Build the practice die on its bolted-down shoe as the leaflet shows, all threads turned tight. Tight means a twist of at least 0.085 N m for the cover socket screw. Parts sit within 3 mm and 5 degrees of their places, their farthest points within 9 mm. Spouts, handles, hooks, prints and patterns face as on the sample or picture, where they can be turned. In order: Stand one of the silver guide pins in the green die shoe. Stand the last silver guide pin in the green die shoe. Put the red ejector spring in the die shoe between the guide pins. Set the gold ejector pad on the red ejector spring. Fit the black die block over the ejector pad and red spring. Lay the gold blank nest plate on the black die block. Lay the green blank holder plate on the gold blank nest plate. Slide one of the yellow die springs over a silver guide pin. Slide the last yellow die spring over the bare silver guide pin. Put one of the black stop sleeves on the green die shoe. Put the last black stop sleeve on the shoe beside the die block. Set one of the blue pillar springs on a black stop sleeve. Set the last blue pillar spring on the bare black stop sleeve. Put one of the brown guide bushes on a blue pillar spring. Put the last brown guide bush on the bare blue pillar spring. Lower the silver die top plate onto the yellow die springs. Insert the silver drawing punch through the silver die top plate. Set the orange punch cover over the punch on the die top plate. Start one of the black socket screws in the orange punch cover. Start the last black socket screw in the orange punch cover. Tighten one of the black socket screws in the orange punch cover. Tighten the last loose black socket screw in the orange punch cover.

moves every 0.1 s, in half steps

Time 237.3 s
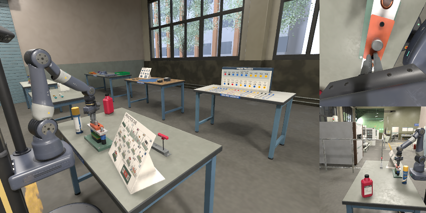C517 R380611534501600501470501405008e344497480

R500504498502544500500
R500504498502590500500
R500504498502604502500
R500504498502606502500
R502504500502608502500
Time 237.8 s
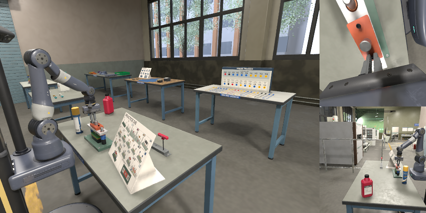C517 R380611534501600501415502448008e344497479

R502504500502608502500
R502504500502608502500
R500504498502606502500
R502504498502606502500
R502504498502606504500
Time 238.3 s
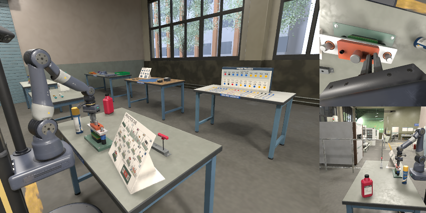C517 R380611534502600501410501543008e344497479

R502504498502606504500
R502504498502608502500
R502504498500608502500
R502504498502606502500
R502504498502606502500
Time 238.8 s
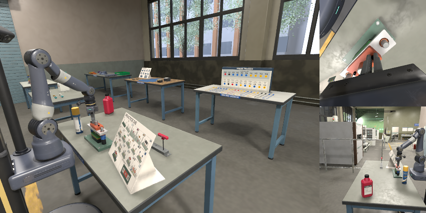C517 R380611535501600501487499599008e344497480

R502504498502608502500
R502504498502608502500
R502504498502606502500
R502504498502608502500
R502504498502606502500
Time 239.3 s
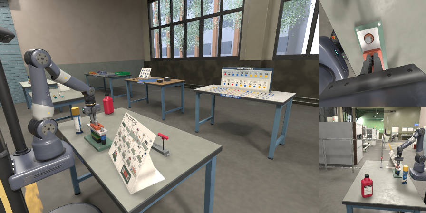C517 R380611535501600501576498565008e344497480

R502504496502606502500
R502504496500608502500
R502504496500608502500
R502504496500600502500
R502504496500564502500
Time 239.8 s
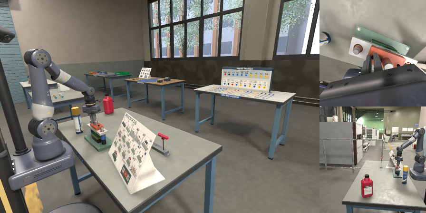C517 R380611535501600501597499474008e344497480

hold
hold
hold
R500502496
R500500496500502500510
R500500496500502500508
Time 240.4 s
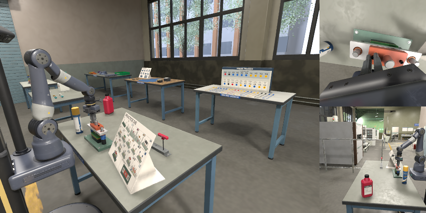C517 R380611534501600501593499464013e344497480

hold
hold
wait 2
R502498500500492500500
R502498500500454500500
R500500498498416500500
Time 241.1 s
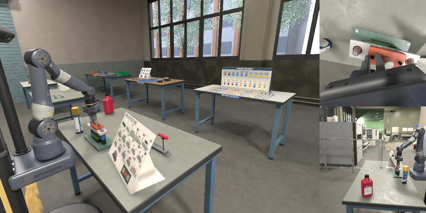C517 R380611534501600501597499477016e344497479

R500500498498398498500
R500500500500394498500
R500498500500392498500
R500498498498392498500
R500500498498392498500
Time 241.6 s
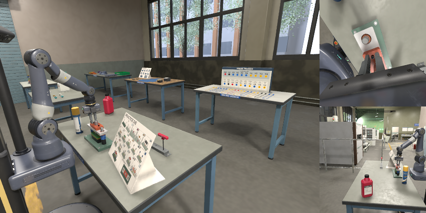C517 R380611534501600501573498569016e344497479

R500500498500394500500
R500500498500394500500
R500500500498396498500
R500500500498394498500
R500500498498394498500
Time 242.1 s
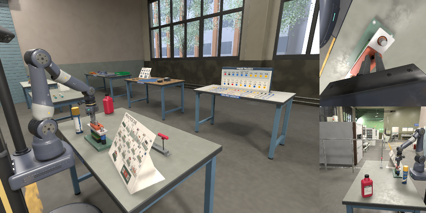C517 R380611535501600501482499598016e344497480

R502500498500392498500
R502498500500394498500
R500498498498394498500
R500500498498394498500
R500500498498394500500
